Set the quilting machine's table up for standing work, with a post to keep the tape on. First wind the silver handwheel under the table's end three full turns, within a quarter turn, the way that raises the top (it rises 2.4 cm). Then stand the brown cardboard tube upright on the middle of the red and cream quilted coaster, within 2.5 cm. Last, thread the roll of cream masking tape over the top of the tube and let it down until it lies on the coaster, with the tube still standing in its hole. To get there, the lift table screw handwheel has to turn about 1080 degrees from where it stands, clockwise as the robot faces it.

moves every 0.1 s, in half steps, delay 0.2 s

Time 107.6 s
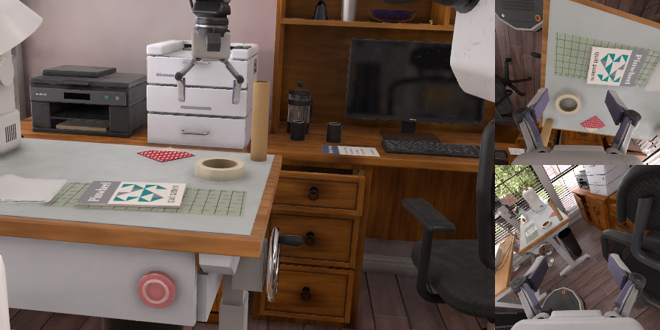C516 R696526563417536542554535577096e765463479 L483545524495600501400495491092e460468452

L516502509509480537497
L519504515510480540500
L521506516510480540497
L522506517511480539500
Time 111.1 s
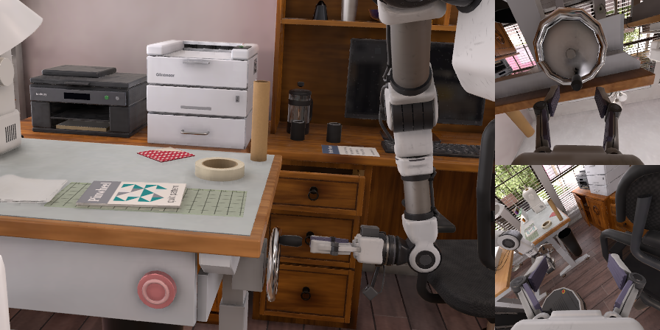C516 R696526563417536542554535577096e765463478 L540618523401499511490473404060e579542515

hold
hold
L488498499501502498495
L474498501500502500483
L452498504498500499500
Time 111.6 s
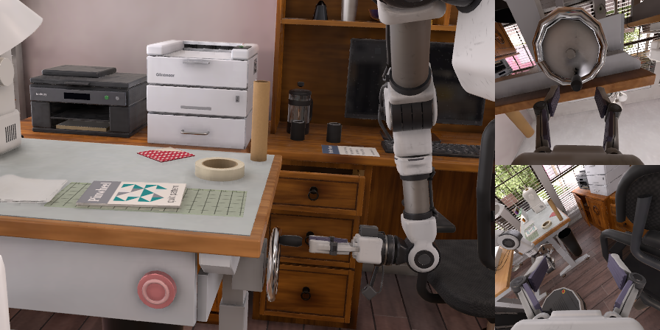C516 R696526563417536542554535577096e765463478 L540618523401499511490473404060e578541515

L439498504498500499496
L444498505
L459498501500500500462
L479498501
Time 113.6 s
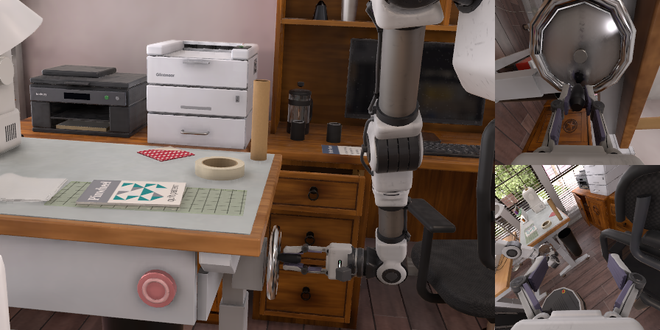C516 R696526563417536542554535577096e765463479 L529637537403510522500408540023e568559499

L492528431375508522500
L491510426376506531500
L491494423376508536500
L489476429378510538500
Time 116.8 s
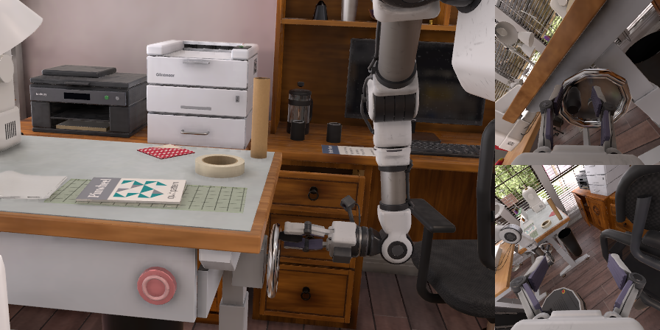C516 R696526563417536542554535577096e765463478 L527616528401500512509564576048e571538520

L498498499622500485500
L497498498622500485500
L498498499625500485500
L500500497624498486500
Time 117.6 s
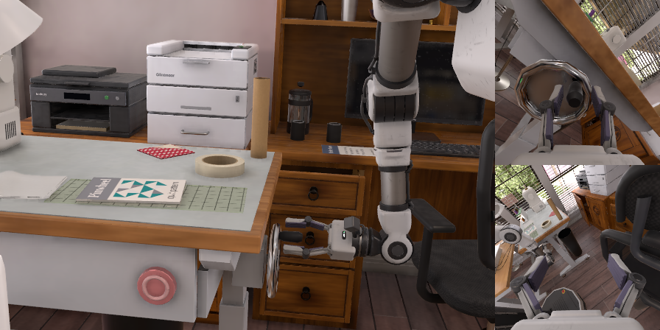C516 R696526563417536542554535577096e765463478 L527616528401500511506418556048e571538520

L498498499622500485500
L498500499622500485500
L497500498623500484500
L498500496622500485500
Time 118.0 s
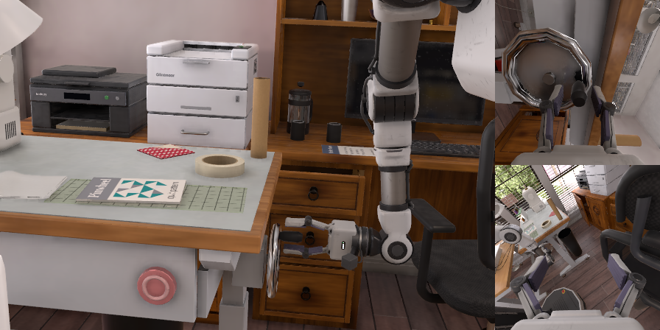C516 R696526563417536542554535577096e765463478 L527616528401500511497403476048e571538520

L498498499618500487460
L500498497601500489460
L498498499574500491460
L498504503543502493472
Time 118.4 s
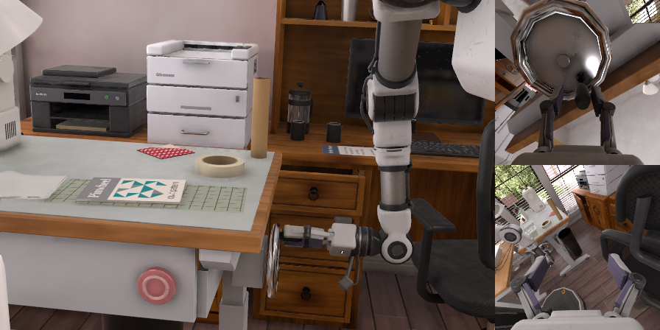C516 R696526563417536542554535577096e765463479 L527616528401499511491450414035e571538520

hold
hold
hold
hold
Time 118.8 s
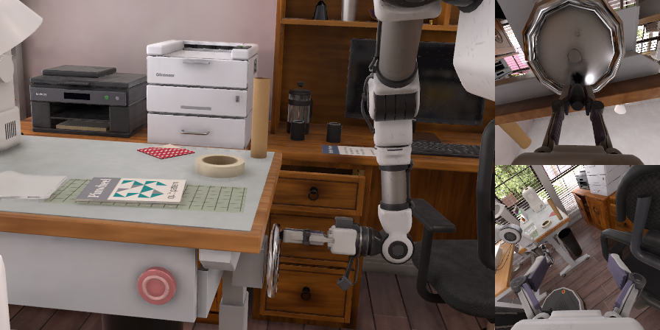C516 R697526563417536542554535577096e765463479 L527616527401500512489474404022e571538520

L499508517479500501500
L501514528452500506500
L503526542418500508500
L504540548396500511500
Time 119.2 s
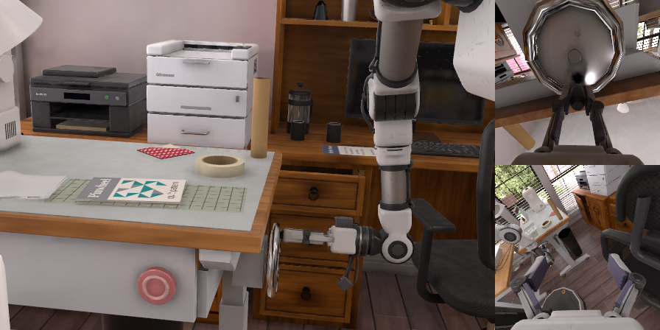C516 R697525563417536542554535577096e765462479 L528616529401500512489460409022e571539519

L503556542382504510500
L501566531378508508500
L501574516376512504500
L501574498376516501500
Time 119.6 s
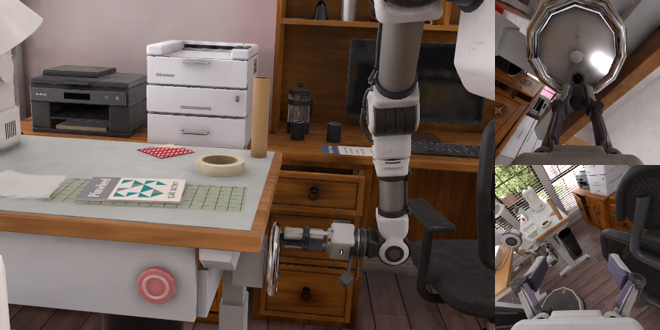C516 R697526563417536542554535577096e765462479 L529623538401501512494408462022e569548512

L499574482377518496500
L498570466374518497500
L496562452373514501500
L495548441373510508500
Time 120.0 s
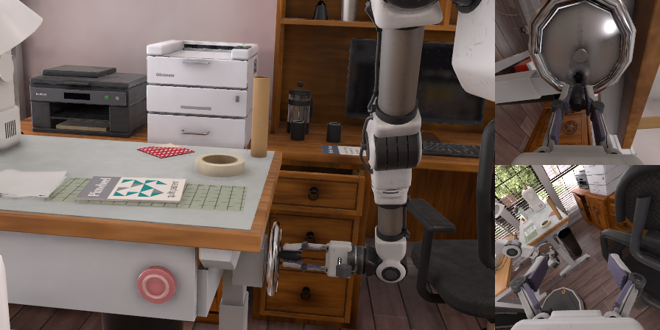C516 R696526564417536542554535577096e765463479 L529635538402507521502409541023e568558500

R500496493 L494532432374506517500
L493518427375504525500
L491500423380504532500
L491484423380504534500
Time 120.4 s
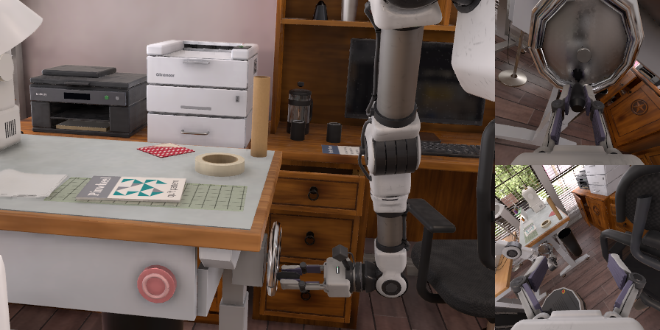C516 R696526564417536542554535577096e765463478 L527642528402513517512470595022e568560498

L492468431380506532500
L492456441378506528500
L494446455378504525500
L496438466377502519500
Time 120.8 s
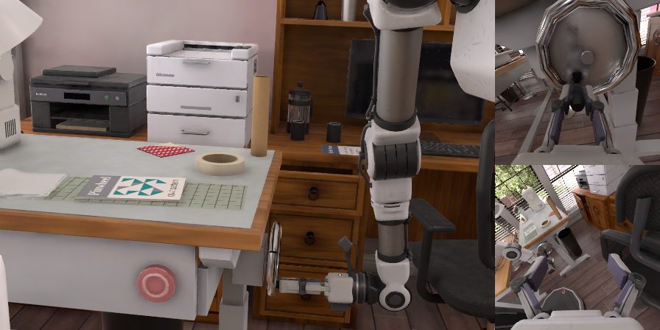C516 R696526564417536542554535577096e765463478 L526638515401503511511551585022e568559499

L497432480375500518500
L499430494377500516500
L501432511379500516500
L503436525379500516500
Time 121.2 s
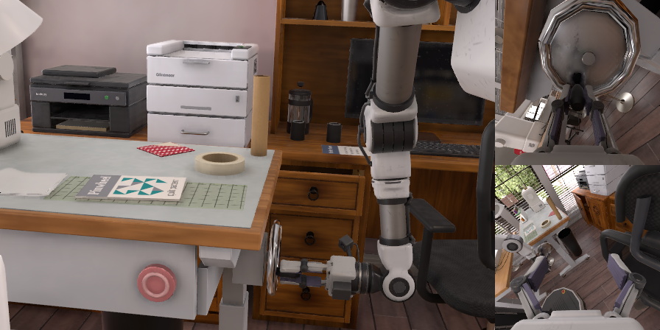C516 R696526564417536542554535577096e765463478 L525626512401501512503598518022e569548511

L504446541379500516500
L504456551381500514500
L507470560381500514500
R498498496 L506482565385500513500
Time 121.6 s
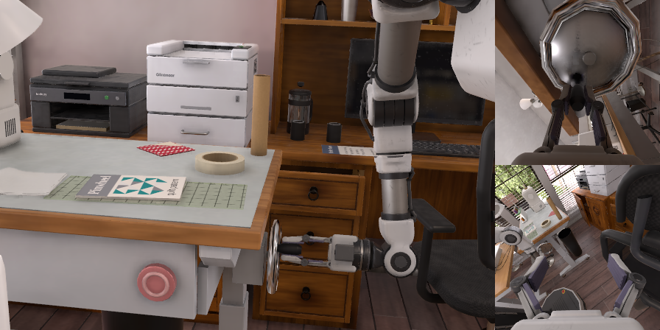C516 R696526563417536542554535577096e765463478 L526616518401500511493579439022e571539519

L505494559404500510500
L504504548432500506526
L501506531484500501500
L501504516535500494500
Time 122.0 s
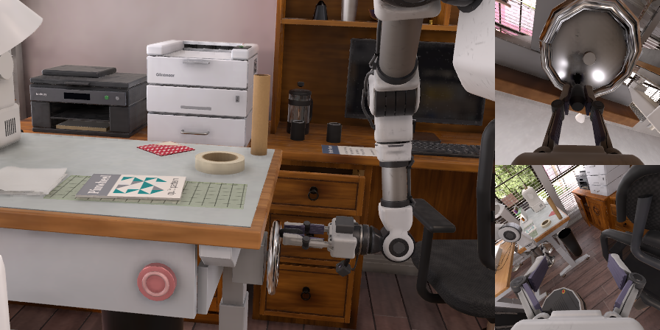C516 R696525563417536542554535577096e765463479 L527614527401499512489522403026e571536521

L500500497580500491500
L499498492608500487500
R499494492 L497498490622500485500
L498498496622500485500
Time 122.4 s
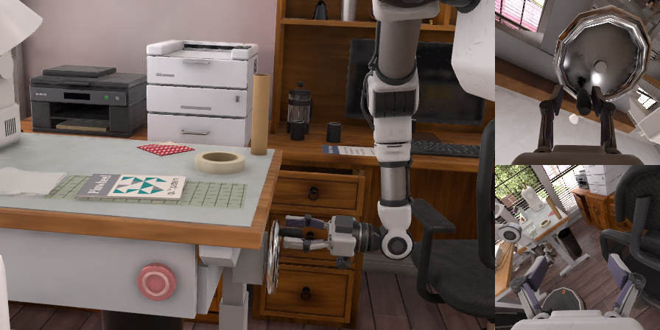C516 R696526564417536542554535577096e765463479 L528614529401500511491561421048e571537521

L498498499622500485500
L498500499624500486500
L498500499622500485500
L500500497622500485500
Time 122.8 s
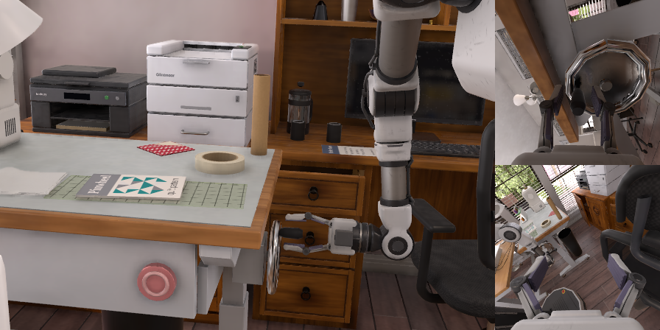C516 R696526563417536542554535577096e765463479 L527614529401500512499600492048e571536521

L498498499624500486500
L498498496624500486500
L497498498624500486500
L498500499622500485500
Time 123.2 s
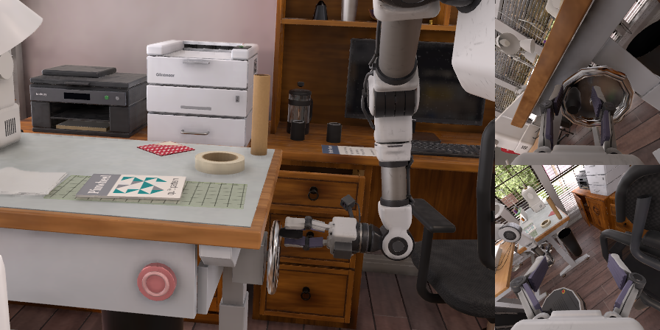C516 R696526563417536542554535577096e765463479 L527614529401500512508573568048e571536521

L498500499622500485500
L500500497622500485500
L500498497624500486500
L498498499624500486500
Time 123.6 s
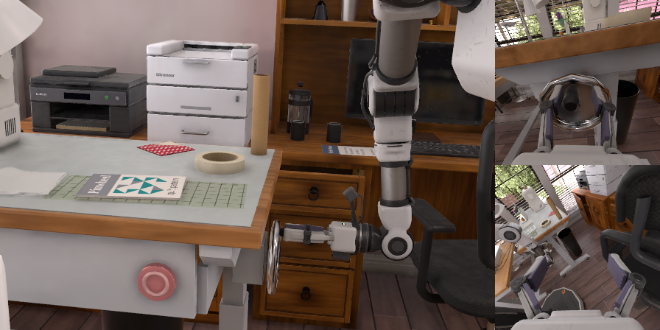C516 R696526563417536542554535577096e765463479 L527614529401500512512499599048e571536521

L497500498622500485500
L497500498623500484500
L498500499622500485500
L498498499622500485500
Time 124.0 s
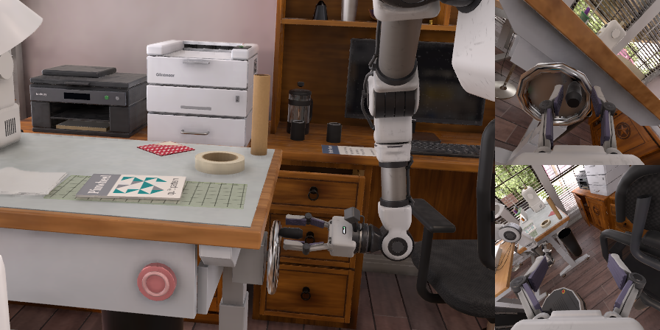C516 R696526563417536542554535577096e765463479 L527614529401500512507418557048e571536521

L500498497625500485500
L500498497623500484500
L498500499622500485500
L498500499624500486500
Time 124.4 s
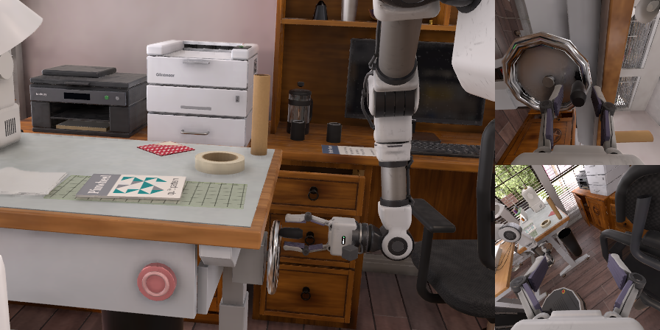C516 R696526563417536542554535577096e765463479 L528614529401500512498401489048e571536521

L497500498624500486500
L497498498619500486460
L497498498601500487460
L498498499573500490460
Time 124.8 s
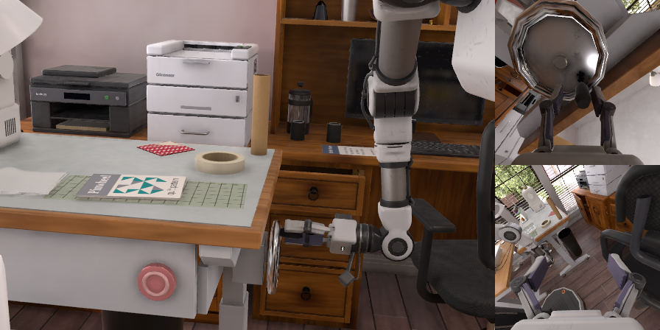C516 R696526563417536542554535577096e765463479 L527614529401500512491442419048e571537521

L500502500540500493465
L499506504517500498500
hold
hold
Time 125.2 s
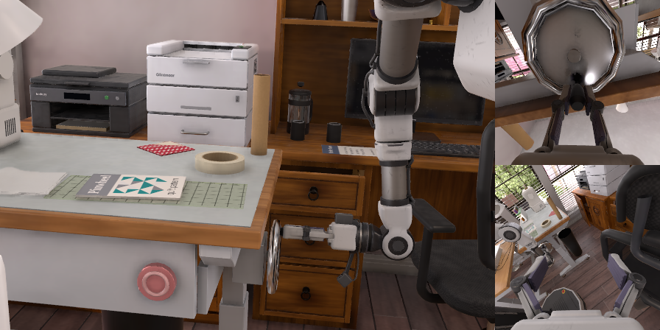C516 R697525563417536542554535577096e765462479 L527614528401500512489472405022e571536521

hold
R497498498
hold
hold
hold
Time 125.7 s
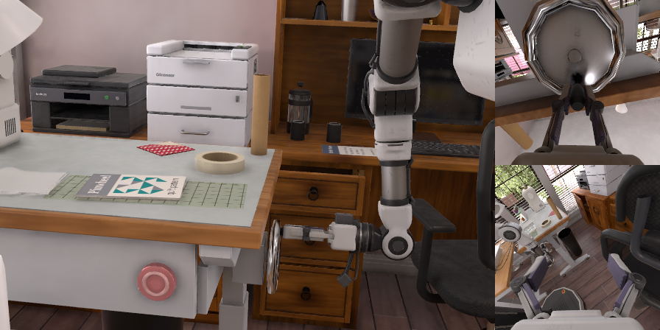C516 R697526563417536542554535577096e765463479 L527614528401500512489472405022e571536521

L501508516479500501500
L503516530451500505500
L504530544414500510500
L505544546390500512500
L504560541377502512500
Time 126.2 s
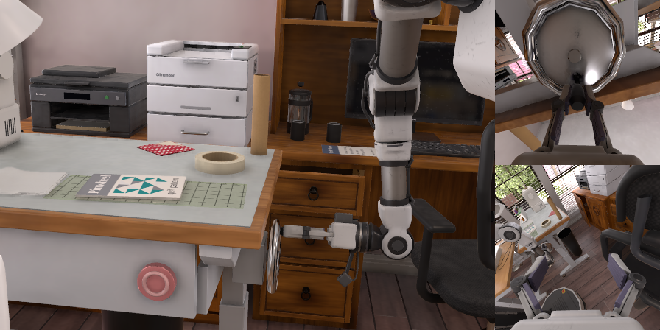C516 R697525562417536542554535577096e765463479 L528614531401500512490452413022e571538520

L504570528374504510500
L501574508374510507500
L500574493374514504500
L499572474373516501500
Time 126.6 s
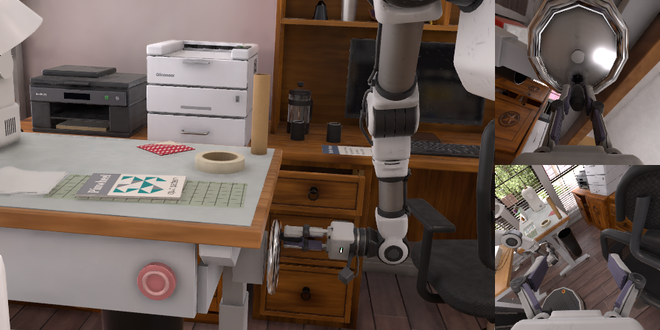C516 R697526563417536542554535577096e765463479 L529624539401501512496403476022e569551509

L498568460370514499500
L497556445371508504500
R500496493 L494542435369504513500
L493524427370502522500
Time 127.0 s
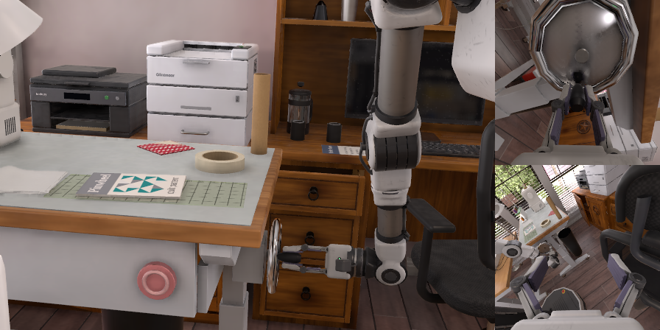C516 R696526563417536542554535577096e765463478 L528636536402507520506418557022e568558500

L492508421374502527500
L491490420376502531500
L491474426376502531500
L493458434375504528500
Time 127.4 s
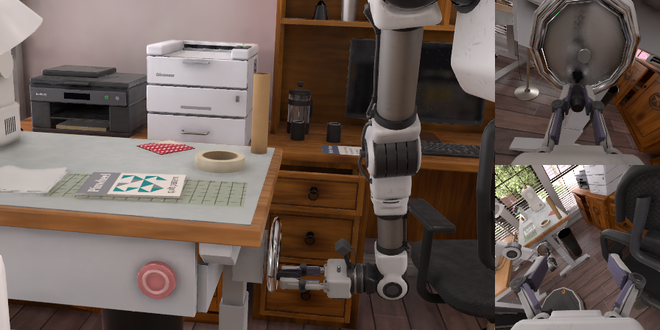C516 R696526564417536542554535577096e766463478 L527640524401508514513491599022e568560497

L494446445376502524500
L496436459374500520500
R500496493 L497430475373498518500
L499426492371500517500
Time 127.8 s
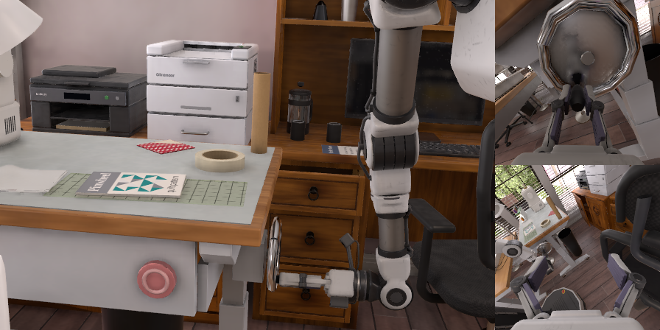C516 R696526563417536542554535577096e766463478 L526633514401501512509570571022e568553506

L501426508374500517500
L503432525375500518500
L505442539377500516500
L506454552377500516500
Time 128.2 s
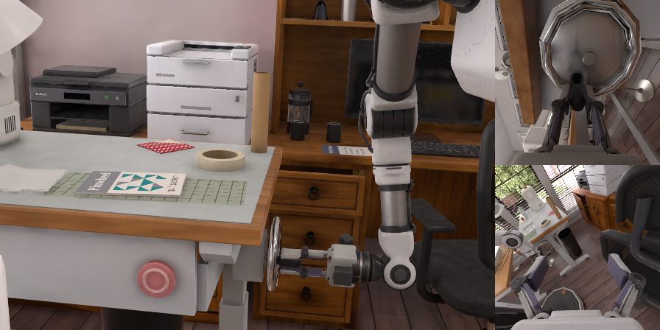C516 R696526563417536542554535577096e765463478 L525619514401500512498598481022e570541517

L507466560381500514500
L506480558400500512500
L505492549424502507500
L503498532459500504500
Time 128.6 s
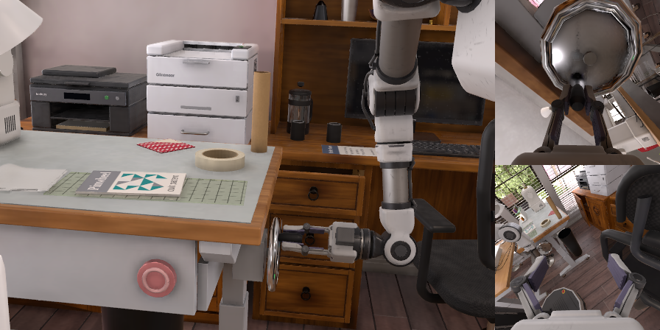C516 R697525563417536542554535577096e765463478 L526612521401500511491560421022e572535522

hold
hold
L501502511503500500500
hold
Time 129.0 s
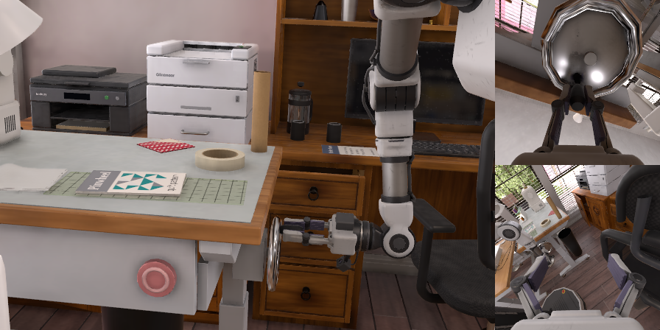C516 R697525563417536542554535577096e765463479 L527611525401500512489536407022e572534522

hold
L508502509515500497529
L515502507528500496531
L533500500550500493500
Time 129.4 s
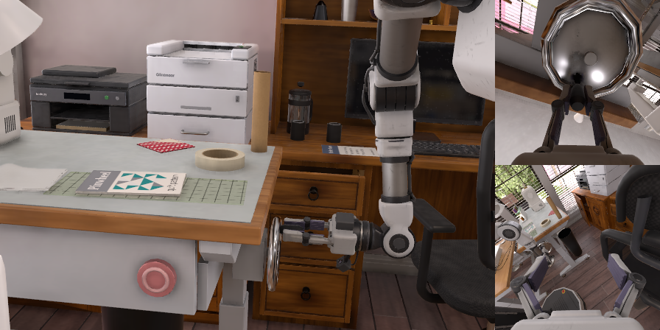C516 R697525563417536542554535577096e765463479 L528612526401500512489540409032e572534523

L540500490569498492514
L541502496580494491500
L530506510580488491503
L507508540572480492500
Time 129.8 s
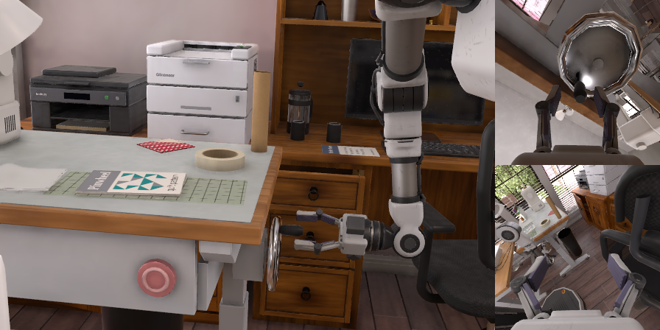C516 R697526563417536542554535577096e765463479 L535612526401500510493572431056e577534521

L486506567560472491505
L479484590557464488500
L483456601561460483505
L493426601559464479500
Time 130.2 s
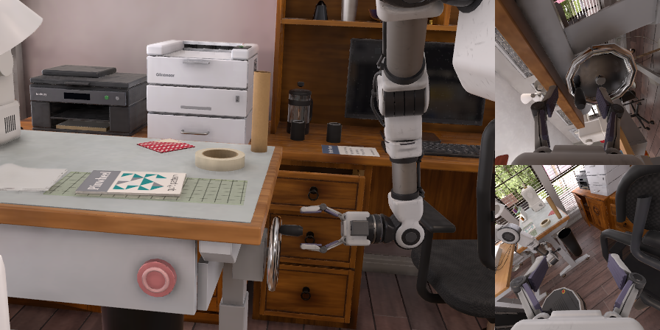C516 R696526563417536542554535577096e765463478 L534611540401506490509596474068e574535521

L496408595557470478504
L492396590553476473500
L484390583553482467505
L475386582552490464500
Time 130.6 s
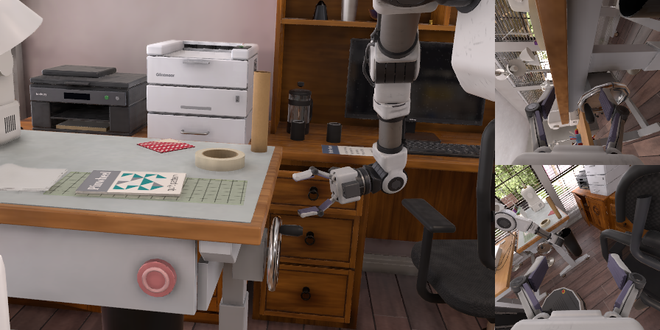C516 R697526563417536542554535577096e765463478 L533596557406525477524597510074e572514533

L473388578554494463505
L472386577553498460500
L471382574554500459500
L468382571556502457503
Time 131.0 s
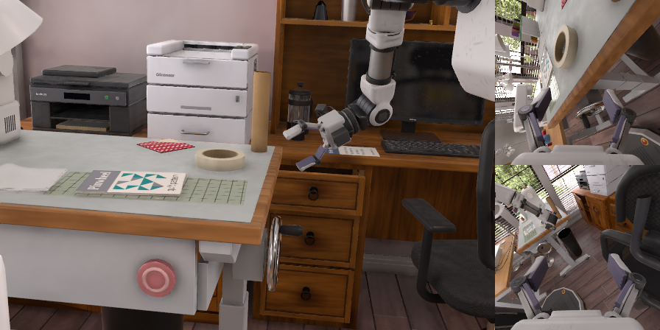C516 R696526563417536542554535577096e765463478 L529575573417555488545578544085e569477539

L469380570557502455500
L471380568555504454500
L472384567552504454500
L475396556546504460500
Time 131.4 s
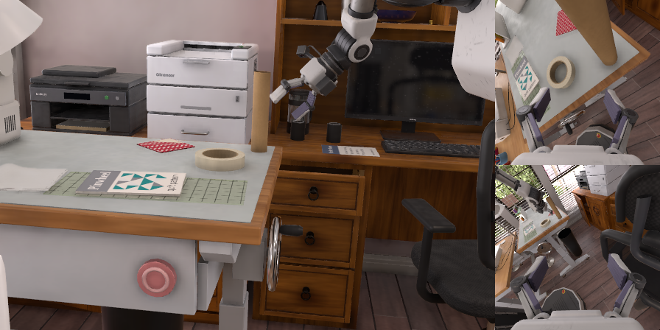C516 R696526563417536542554535577096e765463478 L523551587437576514563540566088e558446533

L479414544538504466500
L486438532528504476500
L490462520519502485500
L494484508
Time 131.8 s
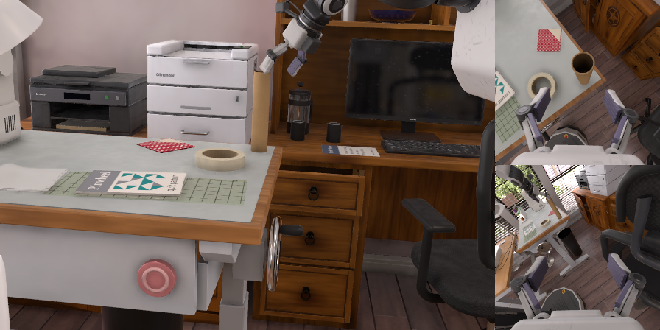C516 R696526563417536542554535577096e765463478 L519534597457582537571505570088e546430524

hold
hold
hold
L498498496
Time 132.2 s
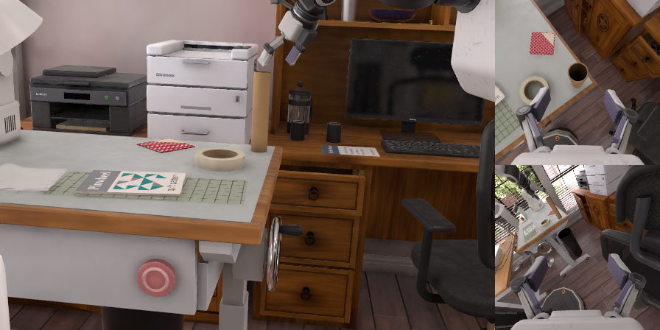C516 R696526563417536542554535577096e765463478 L519532599459582540571500570088e544429523

hold
hold
L494506501
L489514504500500500493
L483528509
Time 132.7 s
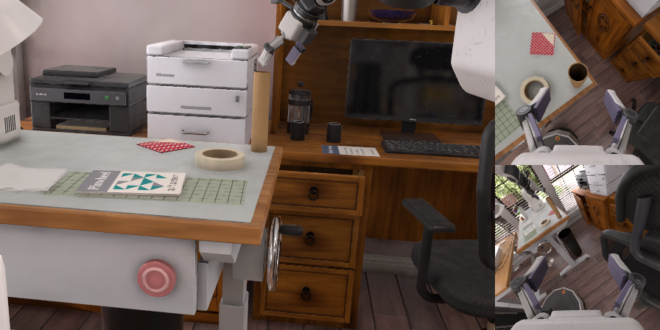C516 R696526563417536542554535577096e765463478 L519532599459582540571501570088e544429523

L478540516501500498493
L474548521
L473550522502500501495
L473548522502500501500
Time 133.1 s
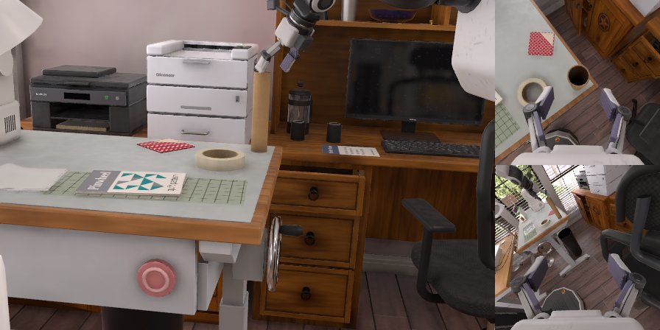C516 R696526563417536542554535577096e765463478 L516538602460582540571500571076e540436527

L475544519
L482532514
L487522507
hold
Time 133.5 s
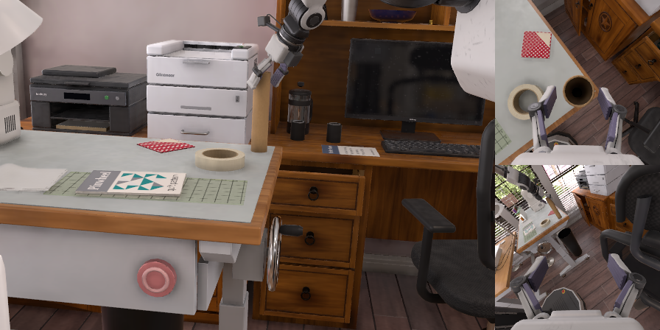C516 R696526563417536542554535577096e766463478 L511547606459582540571500571070e538445531

L497502498500500500497
hold
L498500496500500500468
hold
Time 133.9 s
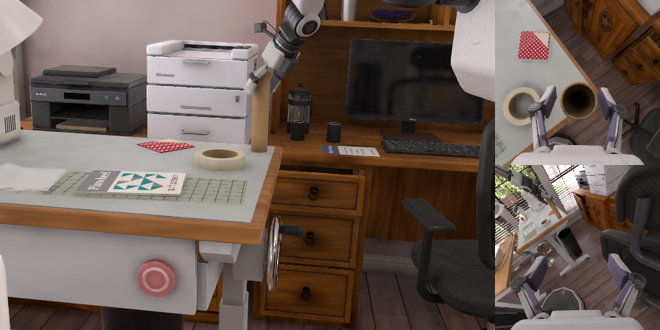C516 R696526563417536542554535577096e766463478 L510549607459582540571500571067e537447532

hold
hold
hold
L498500496501500498497
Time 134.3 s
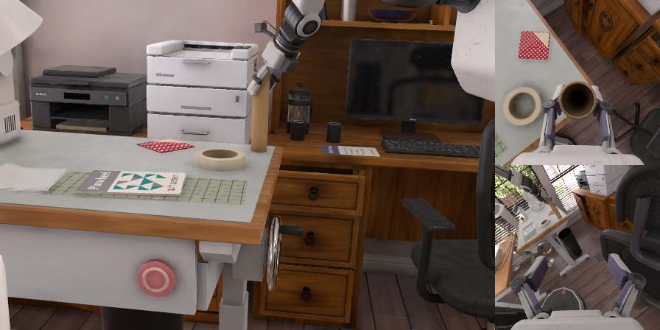C516 R696526563417536542554535577096e765463478 L510549607459582540571500571041e537447532

L498500496501500498497
L498500496500500500497
hold
hold
L498488496
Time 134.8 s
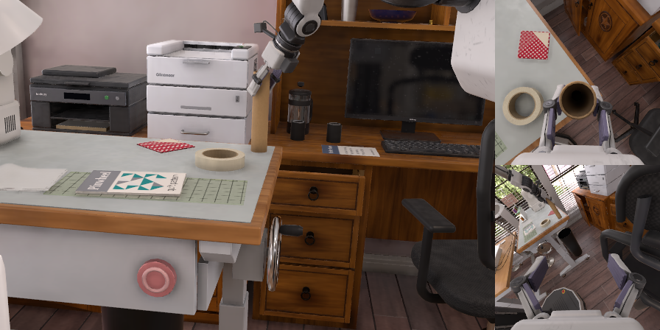C516 R696526563417536542554535577096e765463478 L510549607459582541571500571041e537446531

L497476498
L491456498
L480446497
L455456496500498500500
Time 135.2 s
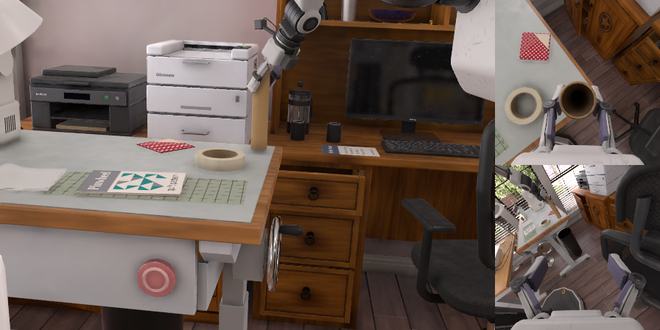C516 R696526563417536542554535577096e765463478 L510545608459582540571500571041e537444530

L428474498500496500500
L402492500500494500500
L388498505500492500500
L381500504500492500500
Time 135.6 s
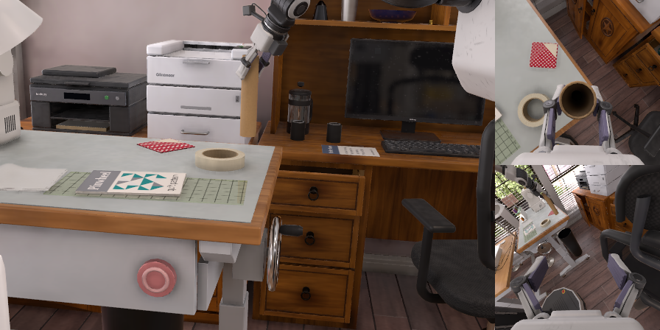C516 R696526563417536542554535577096e766463478 L495539608458582539569500572041e528442527

L379498503502492501500
L382498500502492501500
L383498501502492501500
L385498503502494501500
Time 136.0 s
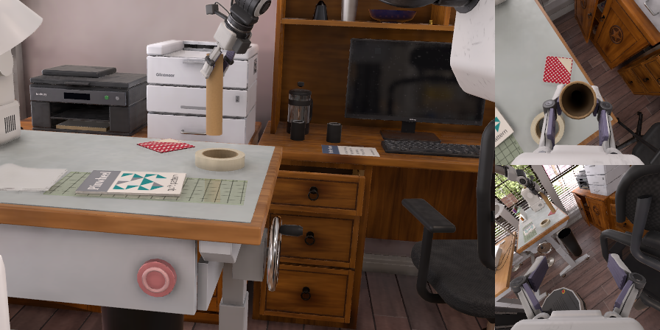C516 R696526563417536542554535577096e766463478 L474539609457582537565500576041e515449526

L389500503502494501500
L408508502502494501500
L432518501
L463524499
